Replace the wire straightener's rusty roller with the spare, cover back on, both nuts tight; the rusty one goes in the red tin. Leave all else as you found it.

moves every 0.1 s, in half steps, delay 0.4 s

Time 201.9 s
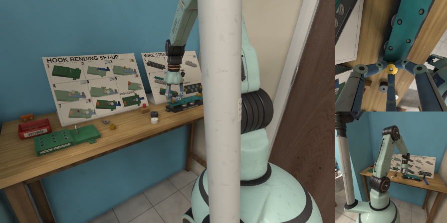C524 R506581462500600500542500409022t500482646i516509646m483510646e525466396

R500498497500456500500t500497500i503502500m497502500
R500500497500424497500t500496499i504503499m496503499
R501500498500398497500t500495499i504503500m496503500
R500500500500384497500m498501501
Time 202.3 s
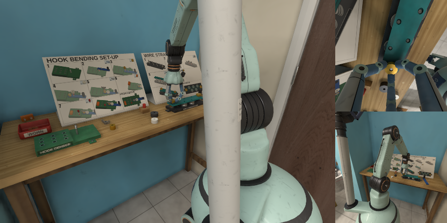C524 R506581462500600500544500410024t500480647i517509646m482510646e525466395

R500500500501382498500
R500500500500386500500
R500500500498386499500
R500500500500386497500
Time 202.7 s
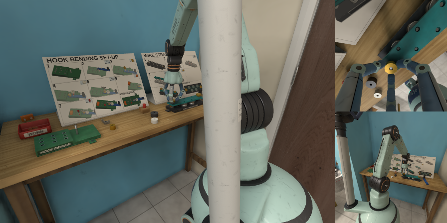C524 R506581462500600500588500453034t500475646i521512646m478513646e525466395

R500500500500386497500t500500501
R500500500500384497500
R500500500500386500500
R500500500500386500500
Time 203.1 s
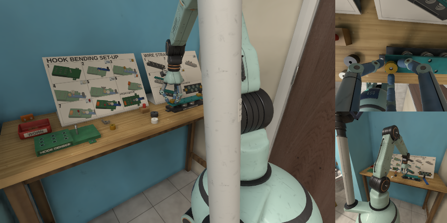C524 R506581462500600500592500538036t500474646i522513646m478513647e525466395

R502500501500386497500
R500500500500382497500
R500500500500384497500
R500500500500384497500
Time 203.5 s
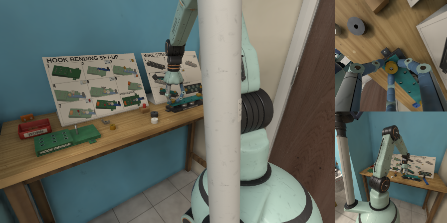C524 R506581462500600500531500595036t500474647i522513646m478513647e525466395

R500500500498384499500
R500500500498384499500
R500500500501386498500
R500500500501386498500
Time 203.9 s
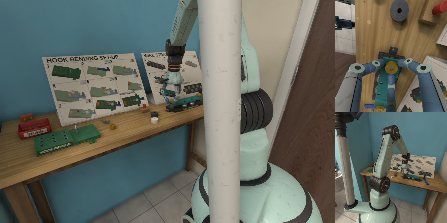C524 R506581462500600500455500590036t500474647i522513646m478513647e525466395

R500500500500384497500
R500500500500384497500
R500500500500384497500
R500500500500386497500
